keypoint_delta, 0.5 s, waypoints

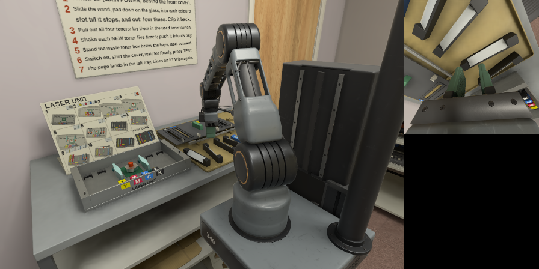R 23 399 919, 0 100 0, 4 0 -100, 29. Base. Camera 495, -1 40 91, 100 4 0

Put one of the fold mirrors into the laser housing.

R589500524526501487473501511 B500500500
